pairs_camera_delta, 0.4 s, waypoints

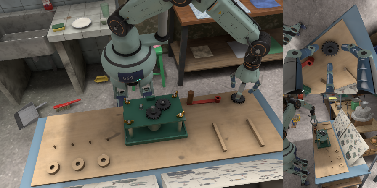R 455 -14 959, 7 67 74, 48 63 -62, 70, tips 0 -42 147, 37 22 147, -37 21 147. Base. Camera 795, -8 -67 -74

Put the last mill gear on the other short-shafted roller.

position x=+2 y=+27 z=+24 rotation rx=-0.1 ry=+0.3 rz=-0.1 grip=+1 thumb thumb_x=+0 thumb_y=+0 thumb_z=+0 index index_x=+0 index_y=+0 index_z=+0 middle middle_x=+0 middle_y=+0 middle_z=+0
